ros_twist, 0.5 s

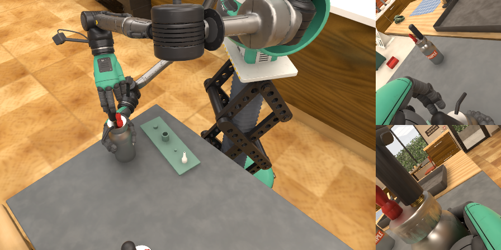R 459 201 92, -29 92 -26, 95 30 1, 48, tips 16 13 123, 21 76 125, 5 78 124, -12 82 121, -26 86 108. L 473 167 244, 1 0 -100, 11 -99 0, 39, tips 15 -20 124, 24 -74 126, 6 -74 125, -10 -40 66, -21 -39 59. Base. Camera 355 781 794, -12 -66 -74, -98 18 1

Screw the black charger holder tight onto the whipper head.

right_twist: {linear: {x: 0.000, y: 0.000, z: 0.000}, angular: {x: 0.00, y: 0.00, z: 0.00}}
right_gripper: {position: 0.034}
right_thumb: {thumb_x: 0.000, thumb_y: 0.000, thumb_z: 0.000}
right_index: {index_x: 0.000, index_y: 0.000, index_z: 0.000}
right_middle: {middle_x: 0.000, middle_y: 0.000, middle_z: 0.000}
right_ring: {ring_x: 0.000, ring_y: 0.000, ring_z: 0.000}
right_little: {little_x: 0.000, little_y: 0.000, little_z: 0.000}
left_twist: {linear: {x: 0.001, y: 0.000, z: 0.000}, angular: {x: 0.00, y: 0.00, z: -0.01}}
left_gripper: {position: 0.017}
left_thumb: {thumb_x: 0.000, thumb_y: -0.018, thumb_z: 0.000}
left_index: {index_x: 0.000, index_y: 0.019, index_z: 0.000}
left_middle: {middle_x: 0.000, middle_y: 0.017, middle_z: -0.001}
left_ring: {ring_x: 0.000, ring_y: 0.000, ring_z: 0.000}
left_little: {little_x: 0.000, little_y: 0.000, little_z: 0.000}
cmd_vel: {linear: {x: 0.000, y: 0.000}, angular: {z: 0.000}}
